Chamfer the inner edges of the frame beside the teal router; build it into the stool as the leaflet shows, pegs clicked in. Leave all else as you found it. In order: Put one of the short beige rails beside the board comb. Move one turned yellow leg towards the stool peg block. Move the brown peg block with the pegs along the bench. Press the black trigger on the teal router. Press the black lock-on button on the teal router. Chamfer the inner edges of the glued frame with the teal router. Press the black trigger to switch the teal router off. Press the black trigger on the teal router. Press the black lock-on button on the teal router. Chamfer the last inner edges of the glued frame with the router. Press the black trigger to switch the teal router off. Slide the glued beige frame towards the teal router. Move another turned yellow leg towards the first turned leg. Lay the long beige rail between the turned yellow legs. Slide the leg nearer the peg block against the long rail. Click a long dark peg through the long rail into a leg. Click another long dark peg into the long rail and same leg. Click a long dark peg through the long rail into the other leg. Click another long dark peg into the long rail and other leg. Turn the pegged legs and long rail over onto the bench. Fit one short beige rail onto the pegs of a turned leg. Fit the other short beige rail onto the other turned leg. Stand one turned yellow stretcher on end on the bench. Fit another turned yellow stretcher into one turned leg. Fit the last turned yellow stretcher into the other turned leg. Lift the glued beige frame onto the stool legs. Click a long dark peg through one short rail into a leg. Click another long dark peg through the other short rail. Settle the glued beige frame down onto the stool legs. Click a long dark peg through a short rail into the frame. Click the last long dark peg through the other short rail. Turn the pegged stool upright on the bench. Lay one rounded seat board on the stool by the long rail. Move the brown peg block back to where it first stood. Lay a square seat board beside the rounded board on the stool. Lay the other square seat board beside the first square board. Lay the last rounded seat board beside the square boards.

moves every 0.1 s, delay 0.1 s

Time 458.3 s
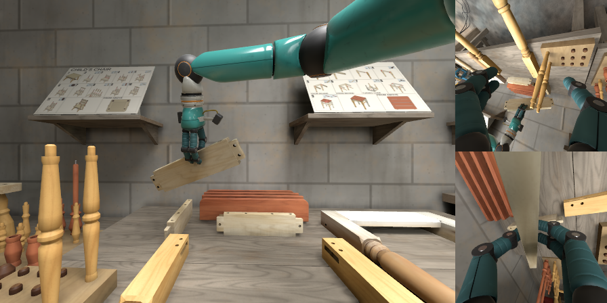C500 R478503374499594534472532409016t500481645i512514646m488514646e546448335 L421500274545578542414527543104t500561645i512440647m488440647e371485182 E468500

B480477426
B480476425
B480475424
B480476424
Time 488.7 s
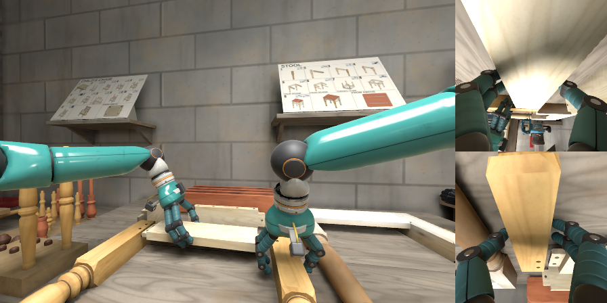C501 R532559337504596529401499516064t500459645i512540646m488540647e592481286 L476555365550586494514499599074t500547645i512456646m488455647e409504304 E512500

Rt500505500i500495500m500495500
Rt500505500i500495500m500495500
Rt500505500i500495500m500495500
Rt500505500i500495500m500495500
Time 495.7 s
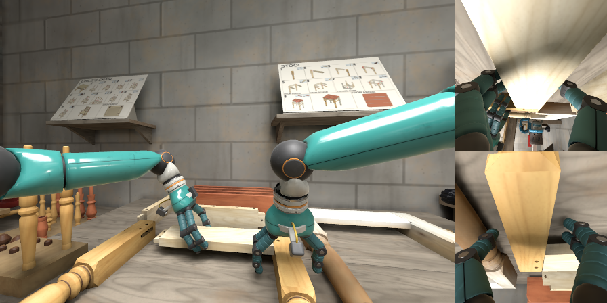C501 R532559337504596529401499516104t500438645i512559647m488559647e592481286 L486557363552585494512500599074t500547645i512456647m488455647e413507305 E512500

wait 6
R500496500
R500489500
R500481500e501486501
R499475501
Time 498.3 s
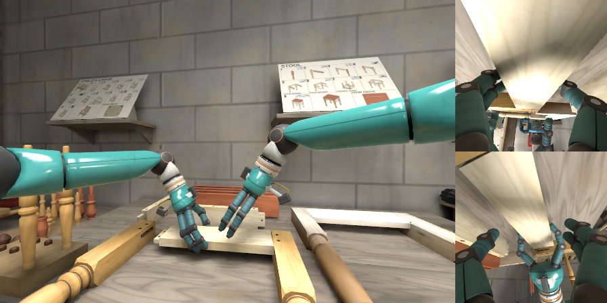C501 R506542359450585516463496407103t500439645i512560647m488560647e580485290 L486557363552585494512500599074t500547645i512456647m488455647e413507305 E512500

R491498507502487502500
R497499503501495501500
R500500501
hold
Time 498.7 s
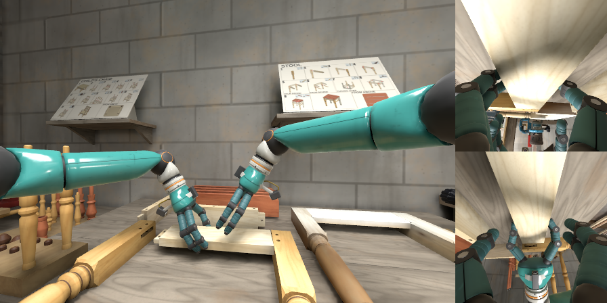C501 R502542362445583508484499401103t500439645i512560647m488560647e570487292 L486557363552585494512500599074t500547645i512456647m488455647e413507305 E512500

hold
R500505500
R500510499
R500515499501500500500
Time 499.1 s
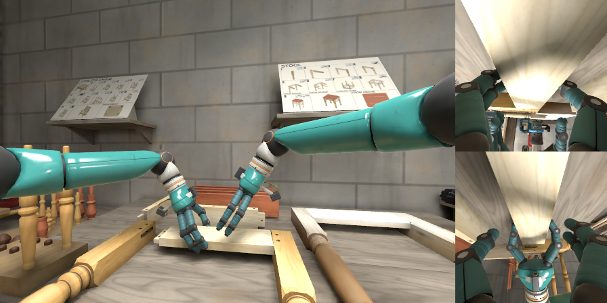C501 R502543362445583509483499401103t500439645i512560647m488560647e570487292 L486557363552585494512500599074t500547645i512456647m488455647e413507305 E512500

R501517499
R501516499
R500514499
R500513499
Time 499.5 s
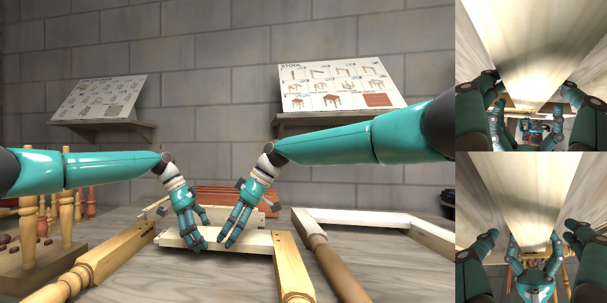C501 R502550362445583510483500401103t500439645i512560647m488560647e569491291 L486557363552585494512500599074t500547645i512456647m488455647e413507305 E512500

R500511500
R500508500
R500506500
R500503500
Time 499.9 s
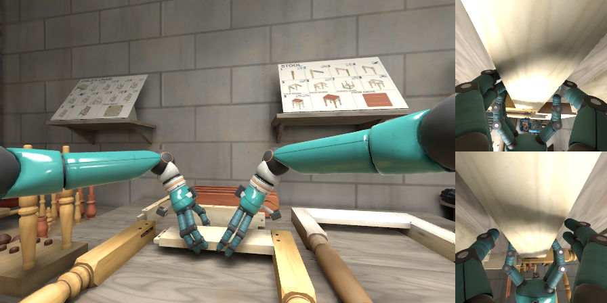C501 R502555362445583510483500401103t500439645i512560647m488560647e568494291 L486557363552585494512500599074t500547645i512456647m488455647e413507305 E512500

R500501500500500501500
hold
R500500500500500500500
Rt500508500i500496500m500496500
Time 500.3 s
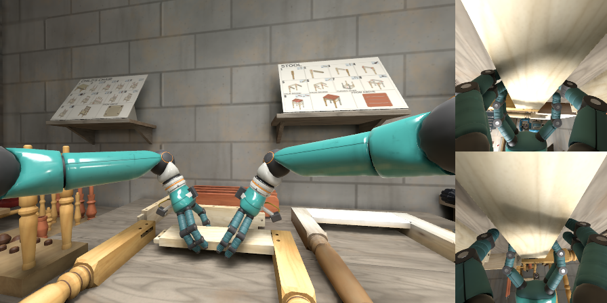C501 R502556362445583510483500401103t500439645i512560647m488560647e568495291 L486557363552585494512500599074t500547645i512456647m488455647e413507305 E512500

Rt500509500i500495500m500495500
Rt500507500
Rt500501500i500495500m500495500
Ri500495500m500495500
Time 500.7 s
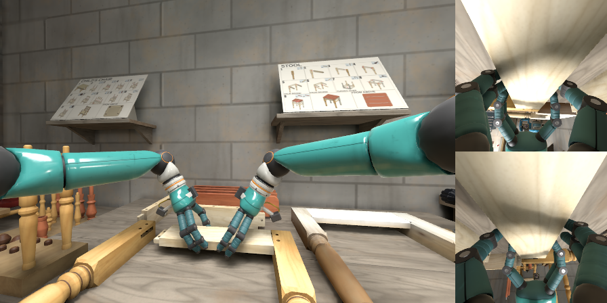C501 R502556362445583510483500401091t500447645i512555647m488555647e568495291 L486557363552585494512500599074t500547645i512456647m488455647e413507305 E512500

Ri500495500m500495500
Rt500502500i500495500m500495500
Rt500503500i500495500m500495500
Rt500504500i500495500m500495500
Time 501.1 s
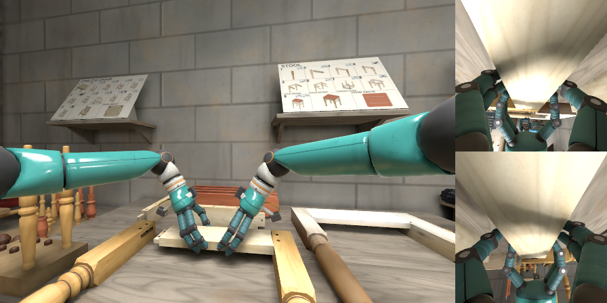C501 R502556362445583510483500401085t500447645i512549647m488549647e568495291 L486557363552585494512500599074t500547645i512456647m488455647e413507305 E512500

Rt500504500i500495500m500495500
Ri500500501m500499500
Rt500503500i500501500m500501500
Rt500504500i500496500m500496500
Rt500516499i500485499m500485499
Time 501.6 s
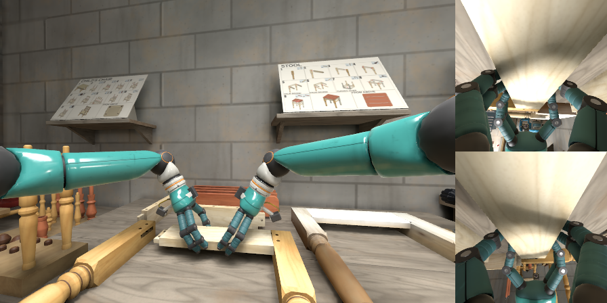C501 R502556362445583510483500401079t500452645i512548647m488548647e568495291 L486557363552585494512500599074t500547645i512456647m488455647e413507305 E512500

Rt500528496i500475497m500475497
Rt500532494i500473496m500472496
Rt500534494i500472496m500471496
Rt500534493
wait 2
L500500500t500482498i500514499m500514499
Lt500499500i500500501m500500501
Lt500501500i500499500m500498500
Lt500502500i500497500m500497500
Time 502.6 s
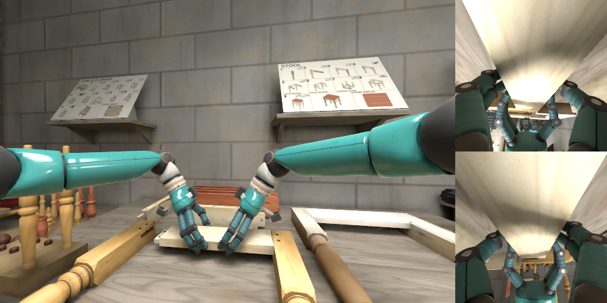C501 R502556362445583510483500401075t500454645i512545647m488545646e568495291 L486557363552585493512500599077t500549645i512455647m488454647e413507305 E512500

Lt500503500i500497500m500497500
Lt500507500i500492500m500493500
Lt500508500i500491500m500492500
Lt500505500
hold
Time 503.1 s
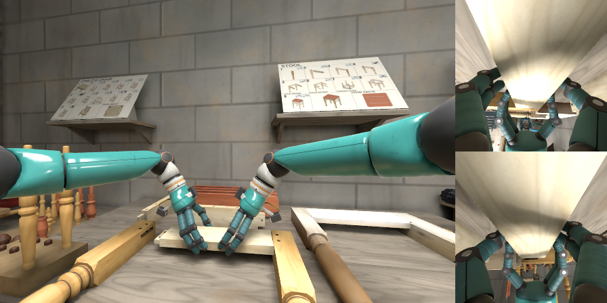C501 R502556362445583510483500401075t500454645i512545647m488545646e567495291 L486557363552585493512500599091t500556645i512448647m488448647e413507305 E512500

hold
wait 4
L500499500
L500498500
L500490500
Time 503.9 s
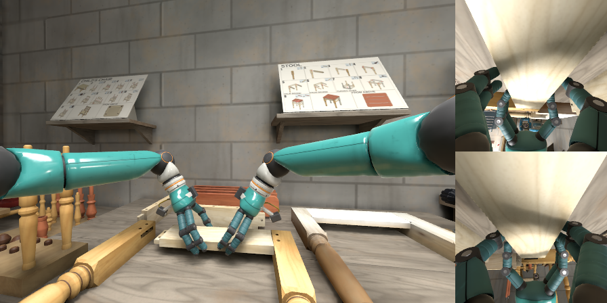C501 R502556362445583510483500401075t500454645i512545647m488545646e567495291 L486557363552585493512500599096t500557645i512444647m488445647e413507305 E512500

L500478499
L498472499500499500500
L494474498500497501500
L486481496500491501500e479489494
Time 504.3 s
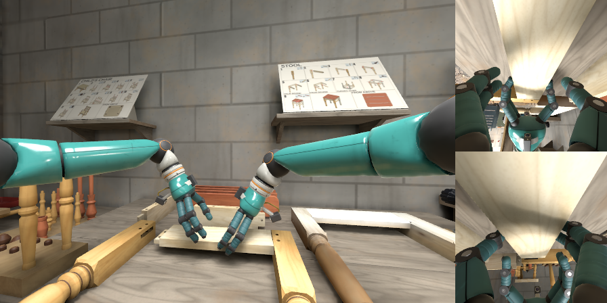C501 R502556362445583510483500401075t500454645i512545647m488545646e567495291 L485548363552585494511500599096t500557645i512444647m488445647e411504306 E512500

Re502496501 L477488492499480501500e465490485
L469494490498473502500
L465496489498471502500
L465498489498471502500
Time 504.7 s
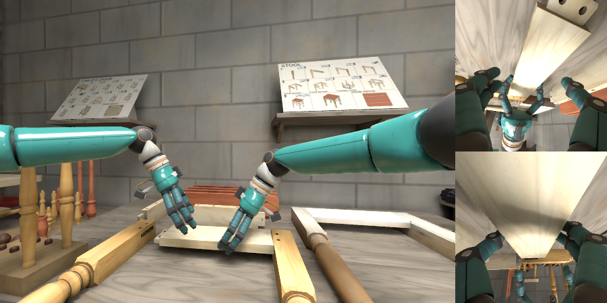C501 R502555362445583510483500401075t500454645i512545647m488545646e568493291 L474543360549586510479501598096t500557645i512444647m488445647e398499300 E512500

L465499489498471502500
L465499489499471502500
L465499489498471502500
L465498489498471502500
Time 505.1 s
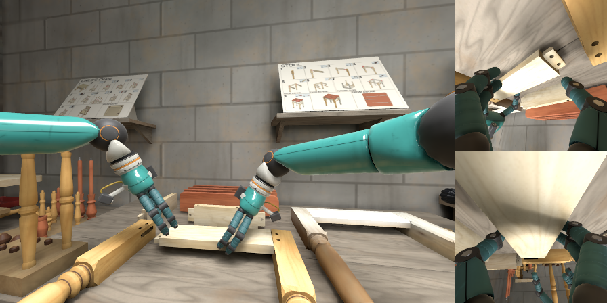C501 R502555362445583510483500401075t500454645i512545647m488545646e568493291 L458542355538588528439501579096t500557645i512444647m488445647e383492289 E512500

L465498490498470502500
L465499490498471502500
L465499489498471503500
L470498491499474502500
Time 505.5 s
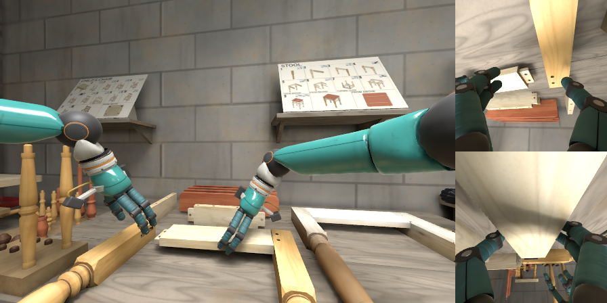C501 R502555362445583510483500401075t500454645i512545647m488545646e568493291 L442541351521590539411501545096t500557645i512444647m488445647e375483280 E512500

L475499493499478502500
L484500495499486501500
L493499498
L499500500500499500500
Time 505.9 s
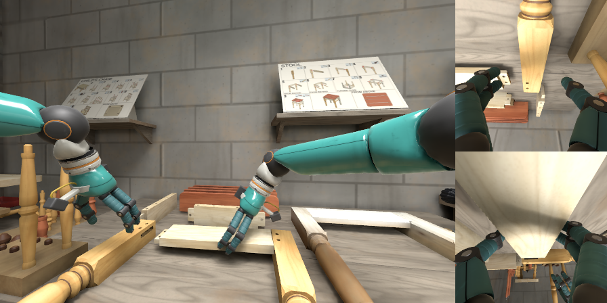C501 R502555362445583510483500401075t500454645i512545647m488545646e568493291 L432541348508590542402500519096t500557645i512444647m488445647e372477276 E512500

L500500500
hold
L500503501t500492500i500507499m500507499
L500509503i500511499m500511499
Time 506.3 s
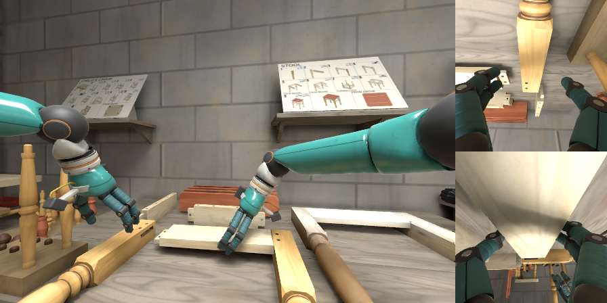C501 R502555362445583510483500401075t500454645i512545647m488545646e568493291 L432541348507590542402500518095t500557645i512444647m488445647e372476276 E512500

L500515505500499500500t500494500i500510500m500510500
L499519506t500493500
L499520505500499499500t500499500i500503500
L499517503t500489500i500511499m500510499
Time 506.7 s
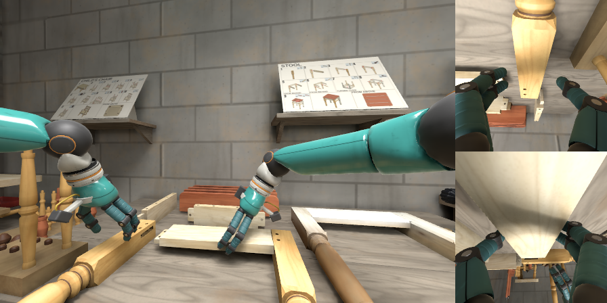C501 R502555362445583510483500401075t500454645i512545647m488545646e568493291 L432548351507591542402500517076t500548645i512455647m488455647e373482277 E512500

L500515502t500499500i500501500m500501500
L500513501t500498500i500502500m500502500
L500513500t500502500i500496500m500496500
L500513500i500497500m500497500
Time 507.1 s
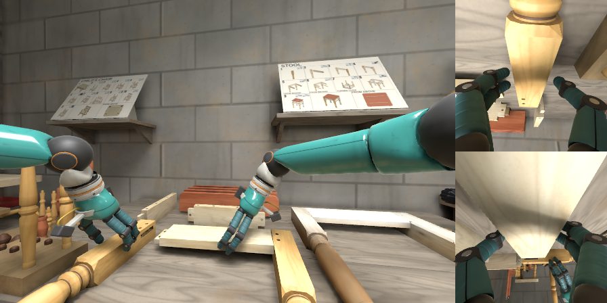C501 R502555362445583510483500401075t500454645i512545647m488545646e568493291 L432555351508590542401500517069t500545645i512459646m488459647e374487277 E512500

L500512500
L500509500
L500505500
L500502500
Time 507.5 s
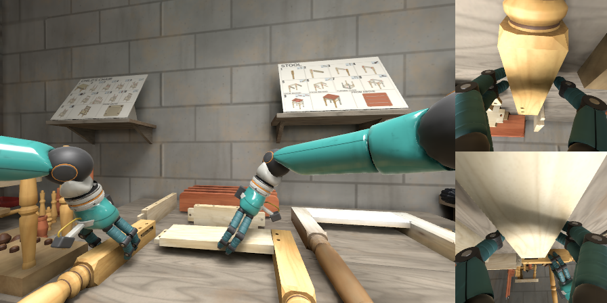C501 R502555362445583510483500401075t500454645i512545647m488545646e568493291 L432559351508590542401500517071t500545645i512456646m488456647e374490277 E512500

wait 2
Lt500496500i500504500m500504500
Lt500495500i500505500m500505500
Lt500495500i500505500m500505500
Lt500495500i500505500m500505500
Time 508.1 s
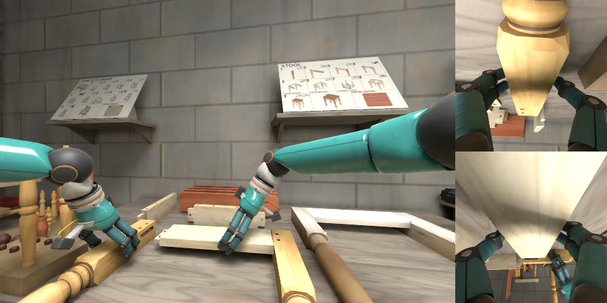C501 R502555362445583510483500401075t500454645i512545647m488545646e568493291 L432560352508590542401500517066t500542645i512459646m488459647e374490277 E512500

Lt500495500i500505500m500505500
Lt500495500i500505500m500505500
Lt500495500i500505500m500505500
Lt500495500i500505500m500505500
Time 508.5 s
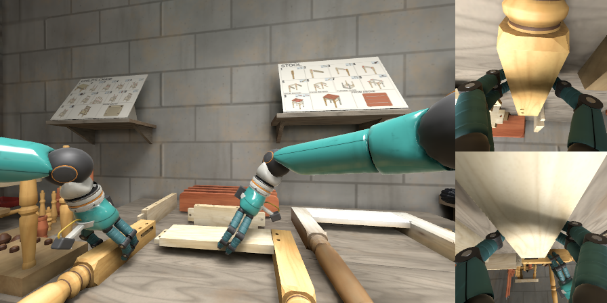C501 R502555362445583510483500401075t500454645i512545647m488545646e568493291 L432559352508590542401500517055t500537645i512464646m488464647e374490277 E512500

Lt500495500i500505500m500505500
Lt500499500i500500501m500505500
Lt500489498i500508499m500508499
Lt500477493i500518496m500517496
Lt500468488i500525493m500524493
Li500524493
